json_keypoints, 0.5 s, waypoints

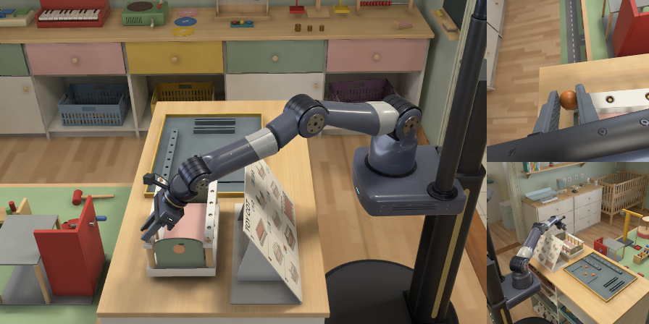R 796 354 172, 64 11 -76, 15 -99 -1, 24. Base. Camera 532 1481 1196, 0 -81 -58, -100 1 -2
{"arm": {"points": [719.6, 341.3, 263.6, 792.6, 376.1, 172.2, 799.3, 332.2, 171.6]}, "base": [0.0, 0.0, 0.000]}

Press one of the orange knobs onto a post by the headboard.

{"arm": {"points": [718.9, 338.2, 260.1, 793.7, 360.9, 168.5, 796.7, 341.1, 168.2]}, "base": [0.0, 0.3, 0.000]}
